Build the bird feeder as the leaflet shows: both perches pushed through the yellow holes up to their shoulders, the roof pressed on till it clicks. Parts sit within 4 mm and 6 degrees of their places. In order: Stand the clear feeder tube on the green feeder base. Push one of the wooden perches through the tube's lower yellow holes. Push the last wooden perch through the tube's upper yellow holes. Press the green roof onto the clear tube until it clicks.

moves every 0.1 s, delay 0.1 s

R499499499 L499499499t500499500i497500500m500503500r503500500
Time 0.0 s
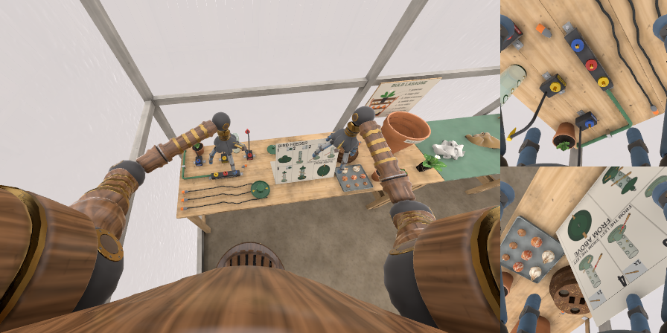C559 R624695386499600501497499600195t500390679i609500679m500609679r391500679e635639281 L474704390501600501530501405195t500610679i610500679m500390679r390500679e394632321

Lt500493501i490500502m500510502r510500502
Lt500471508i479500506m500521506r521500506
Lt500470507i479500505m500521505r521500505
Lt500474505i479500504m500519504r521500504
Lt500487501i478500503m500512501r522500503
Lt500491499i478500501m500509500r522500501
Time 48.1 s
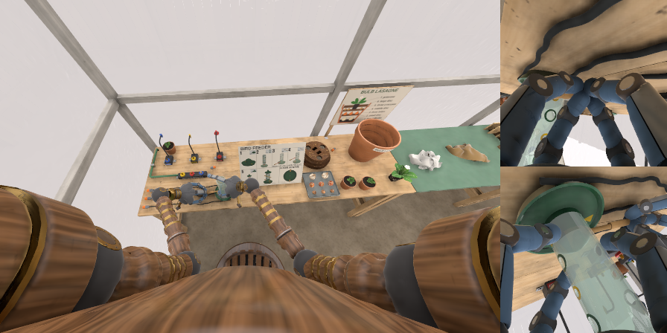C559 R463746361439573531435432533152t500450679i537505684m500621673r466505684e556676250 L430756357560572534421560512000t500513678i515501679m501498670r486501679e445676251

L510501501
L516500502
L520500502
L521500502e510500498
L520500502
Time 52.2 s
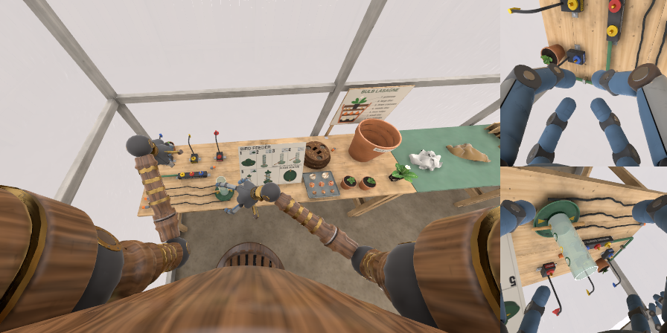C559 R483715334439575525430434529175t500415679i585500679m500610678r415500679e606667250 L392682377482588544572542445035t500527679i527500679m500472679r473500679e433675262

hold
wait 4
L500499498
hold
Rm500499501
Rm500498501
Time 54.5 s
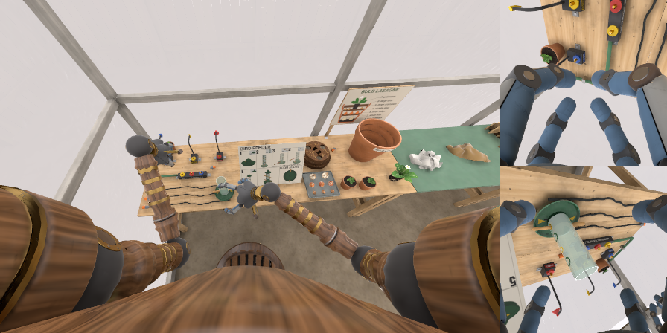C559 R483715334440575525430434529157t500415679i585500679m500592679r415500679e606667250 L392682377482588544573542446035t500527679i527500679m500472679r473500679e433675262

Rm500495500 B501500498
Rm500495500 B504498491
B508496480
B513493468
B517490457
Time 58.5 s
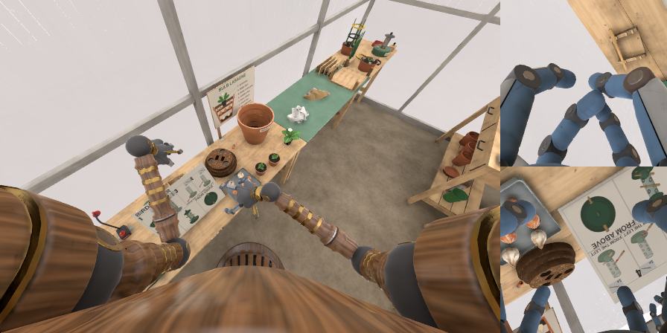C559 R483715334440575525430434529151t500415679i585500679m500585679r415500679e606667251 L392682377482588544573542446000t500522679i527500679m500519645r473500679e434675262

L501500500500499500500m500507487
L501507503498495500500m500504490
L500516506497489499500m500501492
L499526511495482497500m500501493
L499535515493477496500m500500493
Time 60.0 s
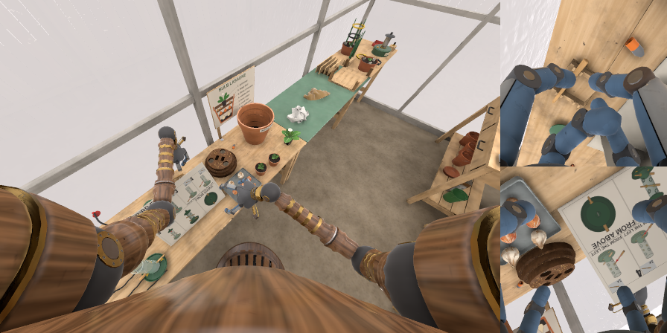C559 R483716334440575525430434529151t500415679i585500679m500585679r415500679e606667250 L390733395487599496588514545000t500522679i527500679m500526614r473500679e418663294

L496533497501490496500
L497526496501497499500
L499514497
L500503498
hold
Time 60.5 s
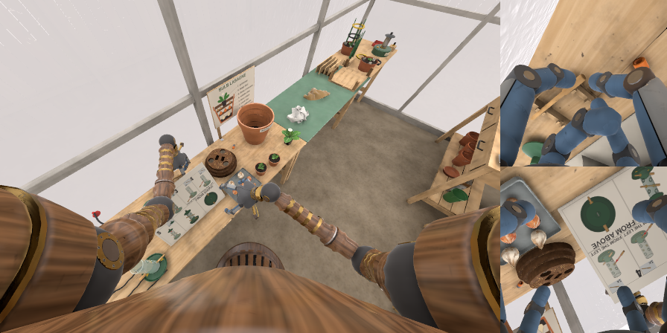C559 R483715334440575525430434529151t500415679i585500679m500585679r415500679e607667250 L388747394492600494582510556000t500522679i527500679m500526614r473500679e417660298

hold
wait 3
L501498500
hold
hold
hold
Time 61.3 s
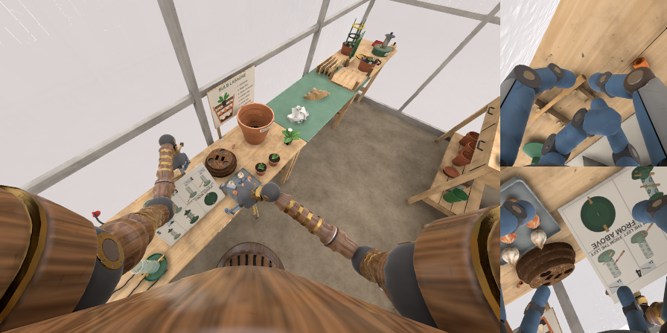C559 R483716334440575525430434529151t500415679i585500679m500585679r415500679e606667250 L388747394492600495582509556000t500522679i527500679m500526614r473500679e417661297

L500508497
L499516496501500500500
L498519497
L497518497
L497513496
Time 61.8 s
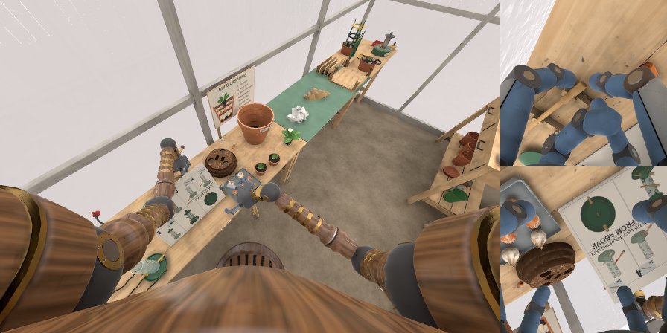C559 R483715334440575525430434529151t500415679i585500679m500585679r415500679e606667250 L387755394493600495582509556000t500522679i527500679m500526614r473500679e417660298

L497507496
hold
hold
hold
L500499499
Li491500500r509500500
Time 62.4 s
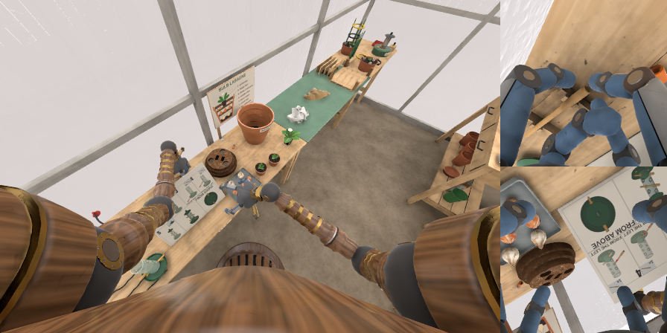C559 R483715334440575525430434529151t500415679i585500679m500585679r415500679e606667250 L386758393492600495582509556000t500522679i527500679m500526614r473500679e417660298

hold
Li491500500r509500500
Li491500499r509500499
Li491500499r509500499
Li491500499r509500499
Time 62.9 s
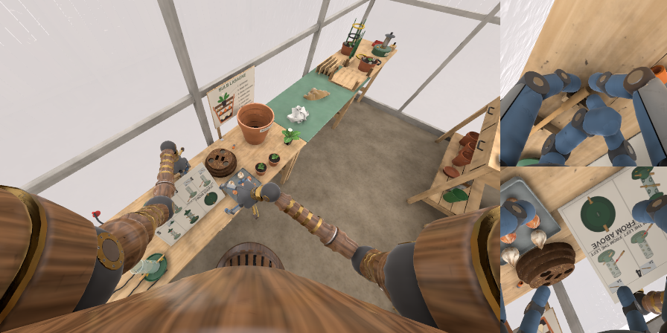C559 R483716334440575525430434529151t500415679i585500679m500585679r415500679e606667250 L386758393492600495582509556000t500522679i518500679m500526614r482500679e417660298

Li494500500
Li491500498r509501498
Li490500497r509501498
Li487499495
Li484499492r513501495
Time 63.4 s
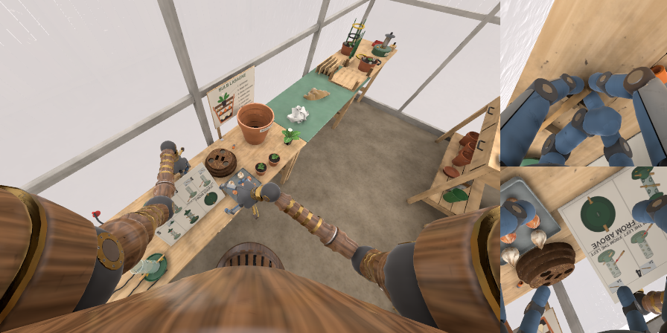C559 R483716334440575525430434529151t500415679i585500679m500585679r415500679e606667250 L386758393492600495582509556000t500522679i513500682m500526614r486500681e417660298

Li486499492r516501491
Li490498494r516501491
L501497499
L501488499
L501478498500501500500
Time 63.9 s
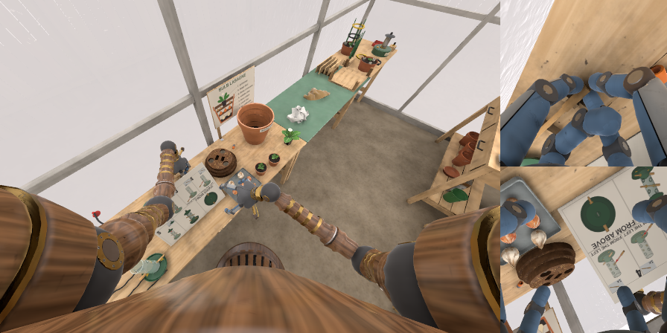C559 R483716334440575525430434529151t500415679i585500679m500585679r415500679e606667250 L386757393492600495582509556000t500522679i514500682m500526614r488500681e417660298

L503469497500508501500
L506463495499516503500e500506488
L507462493498522505500
L508464492498526506500
L509464492499527506500
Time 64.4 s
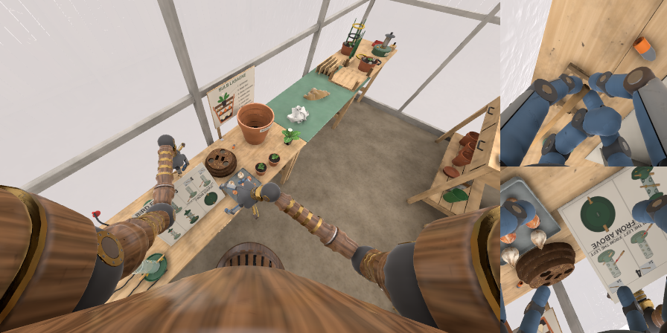C559 R483715334439575525430434529151t500415679i585500679m500585679r415500679e606667250 L387741391487599497592513537000t500522679i514499682m500526614r488501681e418664291

L509463491500527506500
L510463491500527506500
L511462491500527505500
L512462490501527505500
L512462490502527505500
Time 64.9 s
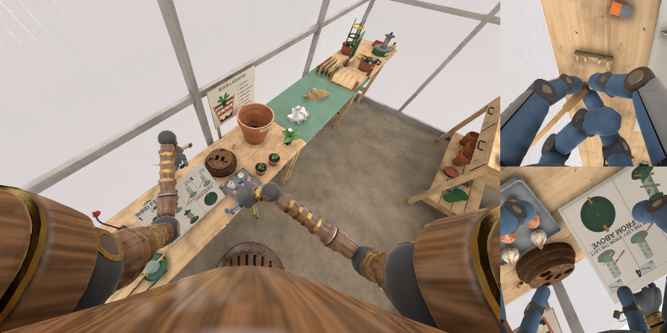C559 R483715334439575525430434529151t500415679i585500679m500585679r415500679e606667250 L392720387478597507597523488000t500522679i514499682m500526614r488501681e423669280

L514462489503527504500
L515463489503527504500
L517463489504527504500
L518464490504526503500
L518467490504525502500
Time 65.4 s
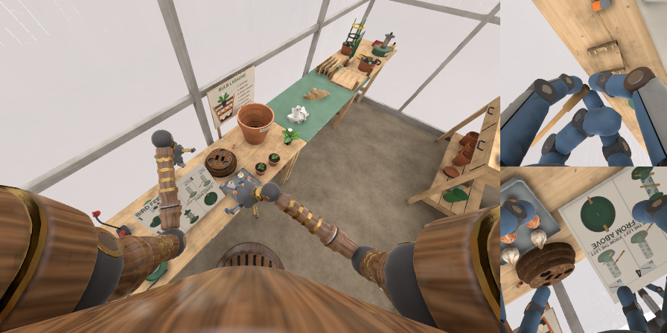C559 R483715334439575525430434529151t500415679i585500679m500585679r415500679e606667250 L399700382479594526576533444000t500522679i514499682m500526614r488501681e430673269

L517471490504523501500
L514477492503518501500
L510484495502513500500
L506492497501507500500
hold
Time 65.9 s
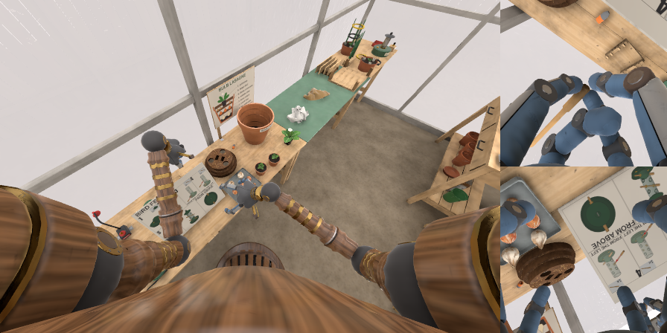C559 R483715334439575525430434529151t500415679i585500679m500585679r415500679e606667251 L408685378489592538549538422000t500522679i514499682m500526614r488501681e434675264

hold
hold
B499501503
B495503511
B490506524
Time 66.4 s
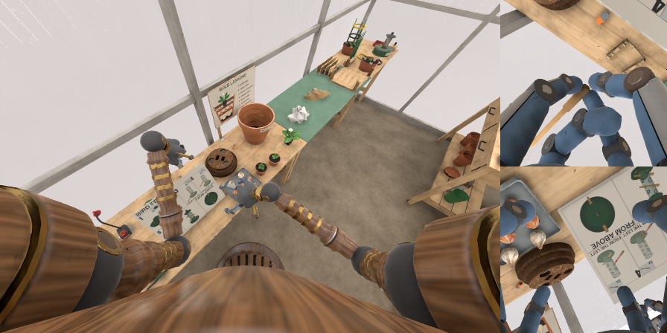C559 R483716334439575525430434529151t500415679i585500679m500585679r415500679e606667250 L408685378489592538548539421000t500522679i514499682m500526614r488501681e434675264

B485510536
B480513547
L497500498501500499500 B476515556
B473516564
B471517570
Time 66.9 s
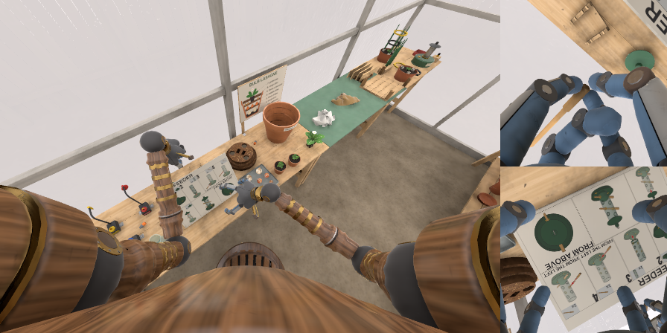C559 R483715334439575525430434529151t500415679i585500679m500585679r415500679e608667249 L408685378489592539548539421000t500522679i514499682m500526614r488501681e436675266

B470518573
B469518574
B469518573
B471517570
B473516565
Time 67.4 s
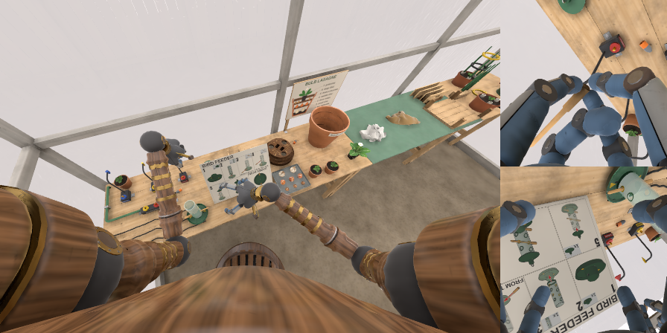C559 R483715334440576525430434529151t500415679i585500679m500585679r415500679e608667249 L408685378490592539548539421000t500522679i514499682m500526614r488501681e437675267

B476514557
B480512548
B485510537
B490507526
B495503513
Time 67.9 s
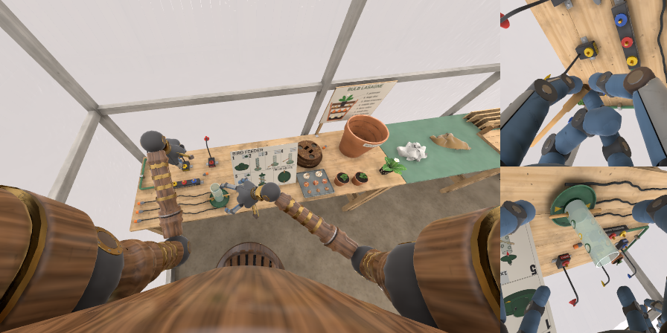C559 R483715335440576526430435529151t500415679i585500679m500585679r415500679e608668251 L409685379490591539548539422000t500522679i514499682m500526614r488501681e435675266

hold
hold
hold
hold
hold
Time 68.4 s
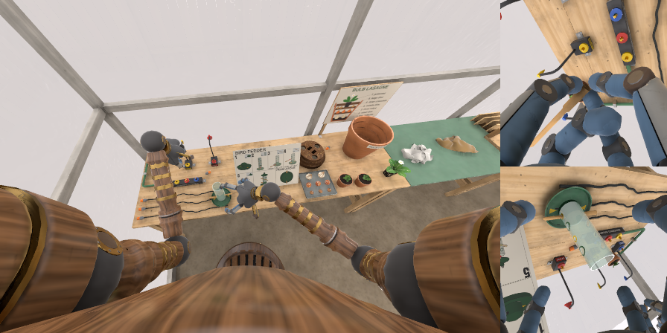C559 R483716334439575525430434529151t500415679i585500679m500585679r415500679e606667250 L408685378490592539548539421000t500522679i514499682m500526614r488501681e433675263

hold
hold
hold
L501500498500501500500
L502506489501505501500
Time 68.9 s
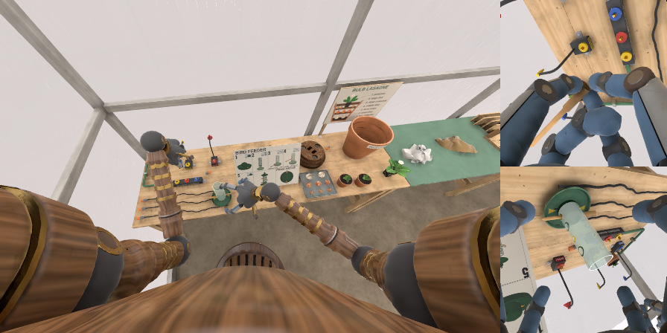C559 R483715334440575525430434529151t500415679i585500679m500585679r415500679e606667251 L408685378490592539548539421000t500522679i514499682m500526614r488501681e434675264

L502512478503509502500
L501519467504514503500
L500524459504518503500
L498524460502522504500e533499465
L496521466498525506500
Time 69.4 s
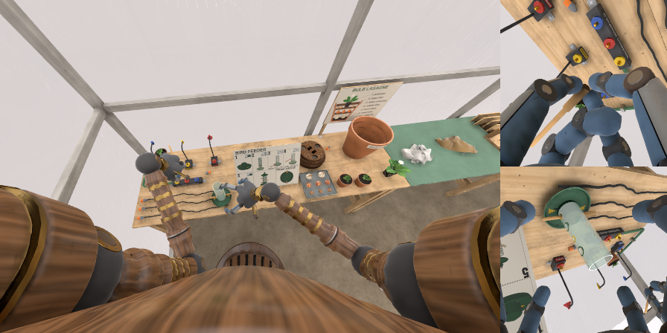C559 R483715334439575525430434529151t500415679i585500679m500585679r415500679e606667251 L408695363497589545525545414000t500522679i514499682m500526614r488501681e450676248

L495517474496526507500
L494515479495526507500
L495513482494526508500
L496510484494526509500
R495502503 L496510484494526509500
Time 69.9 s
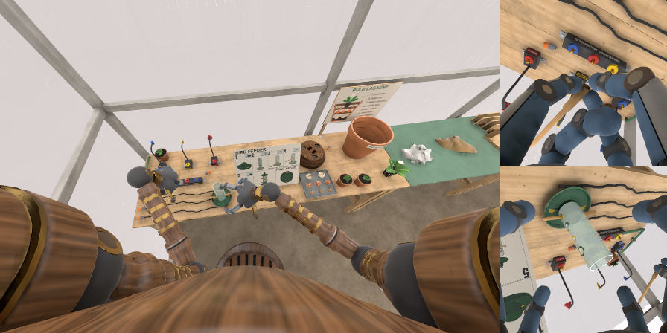C559 R483716334439575525430434529151t500415679i585500679m500585679r415500679e606668251 L406704350506592538474538411000t500522679i514499682m500526614r488501681e454676241

R489506509 L496511485495526509500
R482511515500500501500 L497511487496526510500
R477515520 L497511487496525511500
R474517520e458512500 L498513488496525511500
R474519518501501501500e456511497 L499513490497525511500
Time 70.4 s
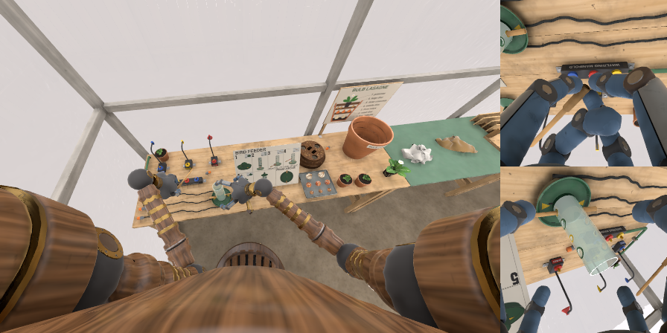C559 R474721343439575525431434529151t500415679i585500679m500585679r415500679e595671253 L403710343503596527429522433000t500522679i514499682m500526614r488501681e453676240

R476521513 L501513491498525511500
R479521509 L503514493498525511500
R483519506 L507516496499524511500
R487516505 L509517500500523510500e508497489
R490513504 L510515502500518508500
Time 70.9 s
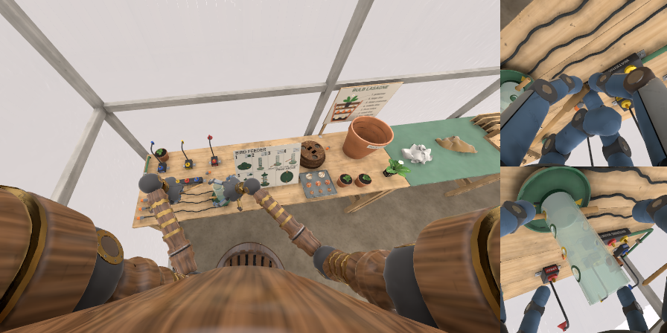C559 R463733349438574525432433529151t500415679i585500679m500585679r415500679e575675252 L405719340496597524403502475000t500522679i514499682m500526614r488501681e456675234

R492510503 L510512503500513506500
R496505502 L506507501501507503500
R499501500 L503502500501502501500
hold
hold
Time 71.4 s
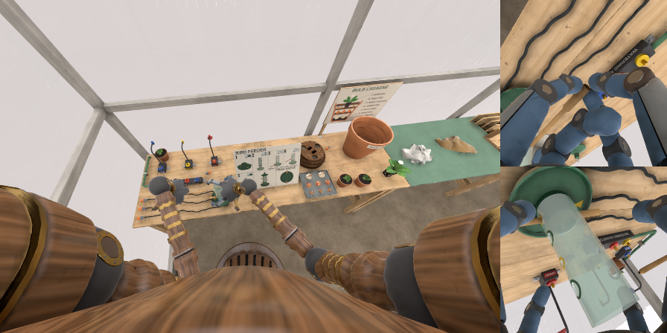C559 R459737351438574526432433529151t500415679i585500679m500585679r415500679e567676251 L408724341493596526400495491000t500522679i514499682m500526614r488501681e458674230

Rt500505500i492500500m500510500r507500500
Rt500531500i480500500m500509500r521500500 L500499499
Ri492500504m500509500r508500504
Rt500527499i492500504m500507500r508500504
Ri492500503m500507500r508500503
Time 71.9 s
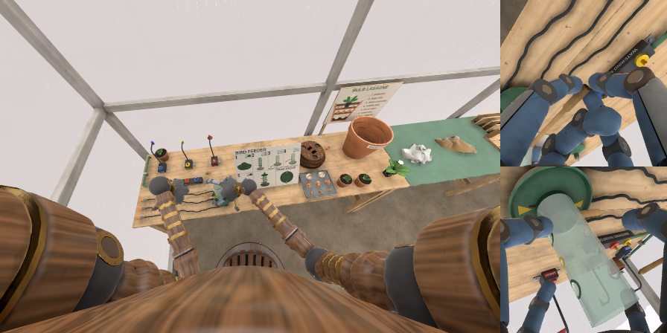C559 R459737351438574526432433529132t500442679i573500681m500594679r427500681e567676251 L408724341493596526401495491000t500522679i514499682m500526614r488501681e457674230

Ri490500503m500507500r511500503
Ri489500502m500507500r512500502
Ri489500501m500507499r512500501
Ri486500500m500507499r515500500
Ri486500500m500507498r515500499
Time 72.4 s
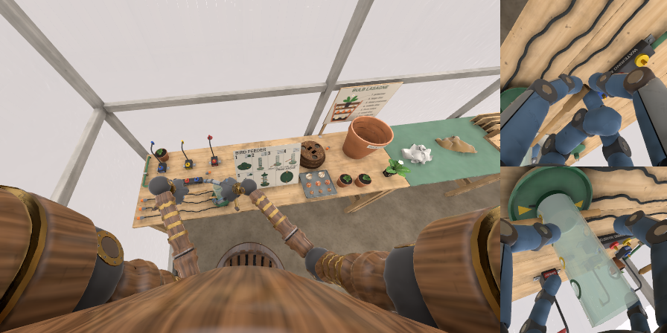C559 R459737351438574526432433529136t500450679i560500684m500605679r442500685e567676251 L408724341493596526401495491000t500522679i514499682m500526614r488501681e457674230

Ri486500500m500506499r515500499
Ri486500499m500504499r515500498
Ri486500498r514500498
Ri485500497r514500497
Ri485500497r514500497
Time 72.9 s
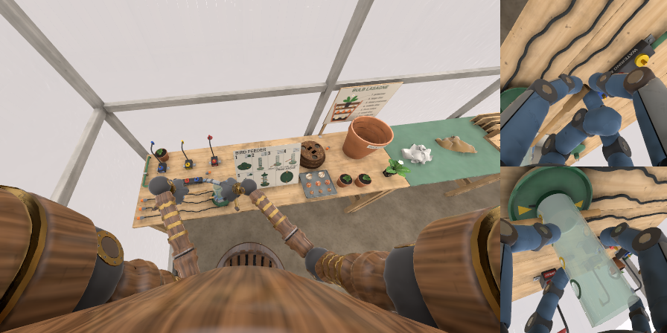C559 R459737351438574526432433529143t500450679i539500683m500612677r463500683e567676251 L408724341493596526401495491000t500522679i514499682m500526614r488501681e457674230

Ri486499497r514500497
Ri485499496r515500496
hold
R501505499 L502504499
R501511499i485499495 L504509500
R501516499 L506514501
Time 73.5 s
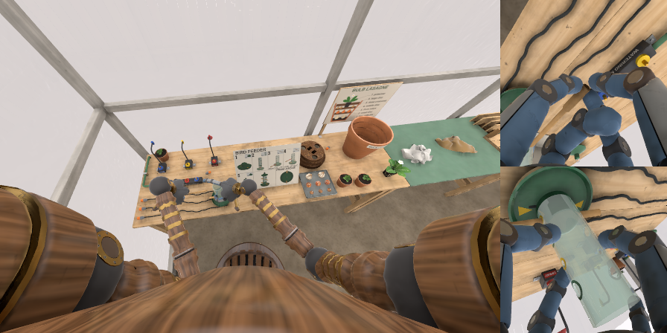C559 R459738351438574526432433529143t500450679i537502684m500612677r466502683e567676251 L408726341493596526401495491000t500522679i514499682m500526614r488501681e457674230

R500519499 L507518502
R500519499 L507518502
R500519499 L508515501
R501518499 L508511501
R501517498 L508507501
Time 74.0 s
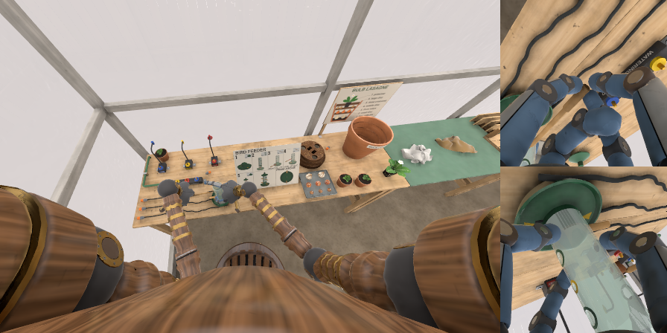C559 R459745351437573526432432529145t500450679i537503684m500614677r466504683e566676251 L412735342493596526401495491000t500522679i514499682m500526614r488501681e458674229

R502516498m500496502
Rt500500501m500489506
Rm500488507
L500500500
Rt500500501
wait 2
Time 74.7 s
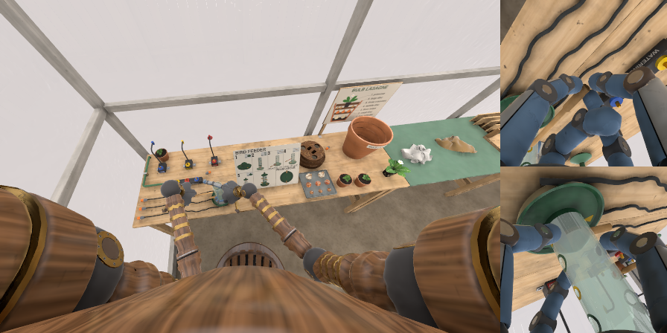C559 R459746352437573527433431529155t500450680i537504684m500624672r466505683e565676252 L413736343493596526401495491000t500522679i514499682m500526614r488501681e458674229

L499499500
hold
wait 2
L503501500499501500500
L507501501499501501500
L507500502
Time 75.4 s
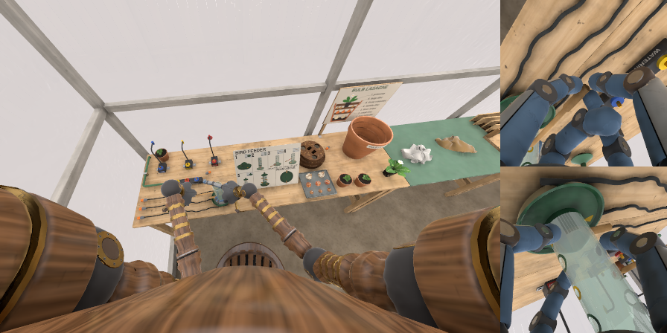C559 R459746352437573527433432529155t500450680i537504684m500624672r466505683e565676252 L414737343493597525400495492000t500522679i514499682m500526614r488501681e458674229

L506500501
hold
hold
hold
L503499501
L506499502
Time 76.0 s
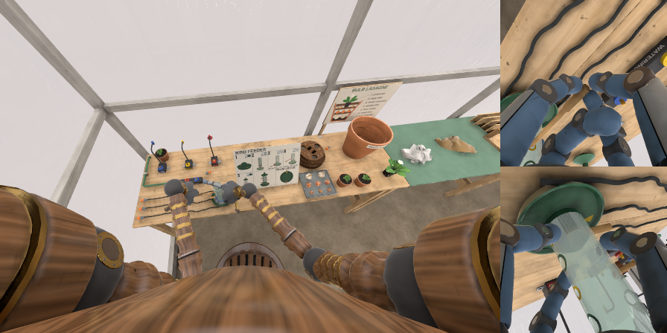C559 R459746352437573527433432529155t500450680i537504684m500624672r466505683e565676252 L416737344492597525400494492000t500522679i514499682m500526614r488501681e458674229

hold
hold
hold
L503500500
L504500501
hold
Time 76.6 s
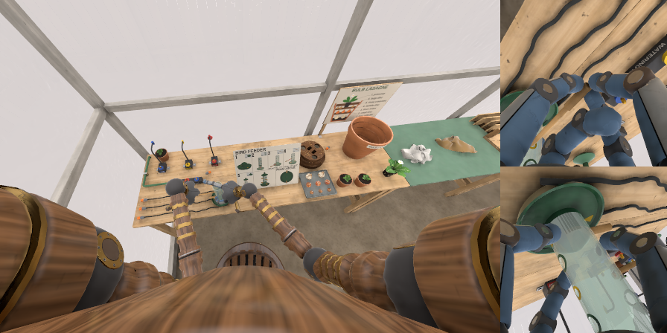C559 R459746352437573527433432529155t500450680i537504684m500624672r466505683e565676252 L417737344492596525401494492000t500522679i515501682m500526614r489504681e458674229

hold
hold
L499500499
L497500499
L498499499
hold
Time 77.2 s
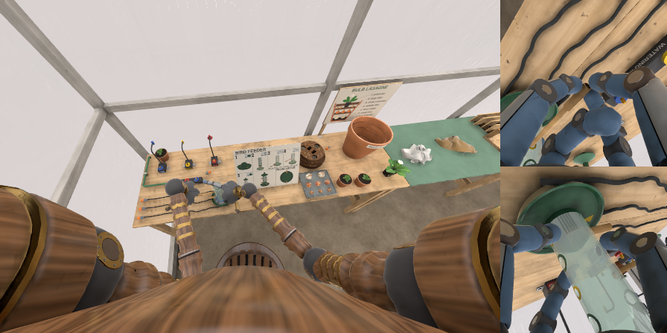C559 R459746352437573527433432529155t500450680i537504684m500624672r466505683e565676252 L417737344492597525400494492000t500522679i515499682m500526614r489502681e458674229

hold
hold
Lt500505500i509500501r491500501
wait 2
Li509501501r491499501
Li508501500r491499500
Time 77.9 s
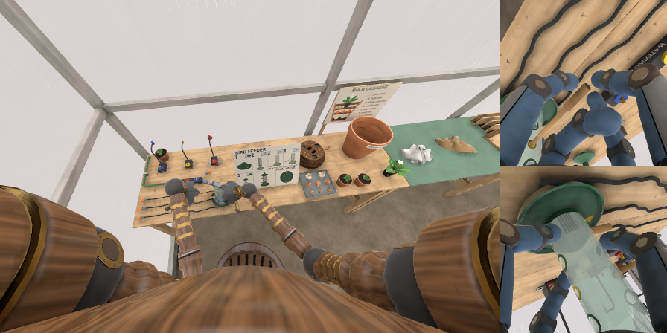C559 R459746352437573527433432529155t500450680i537504684m500624672r466505683e565676252 L417736344492597525400494492000t500527679i522498683m500526614r482502681e458674229

Li507501500r491499500
Li504501499r494499499
Li501501498r498499498
Li499501497
Li498500497
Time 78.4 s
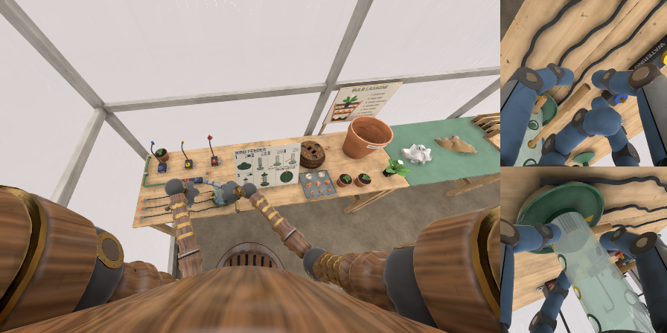C559 R459746352437573527433432529155t500450680i537504684m500624672r466505683e565676252 L417736344492597525400494492000t500527679i529500682m500526614r472501680e458674229

hold
hold
L490500498t500494500i493500500m500459561r506500500
L480500496500500498500t500488500i488500500m500458565r512500500
R501512499 L478502495502501491500t500487500i488500500m500461554r513500500
L481503496504502484500t500496498i494500497m500477517r506500497
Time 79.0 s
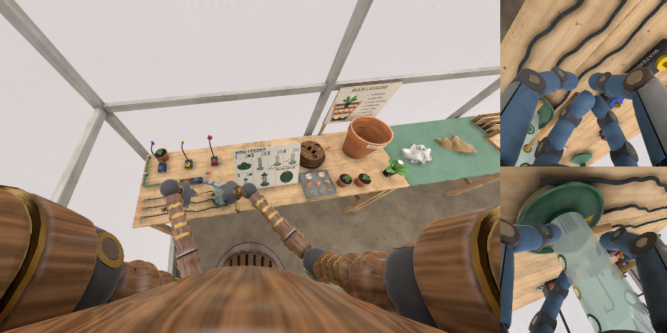C559 R459746352437573527433432529155t500450680i537504684m500624672r466505683e565676252 L411737343495597525400497492004t500520679i520500680m500496670r479500680e457674230

L486505498506504478500t500486492i478500488m500511494r522500488
L490506499507504474500t500498500i497500500m500501502r503500500
L492506499507504472500t500489495i485500492m500514492r515500492
L493506499507504473500t500495498i493500496m500507496r507500496
L494505500507504477500t500500501i502500501m500499501r498500501
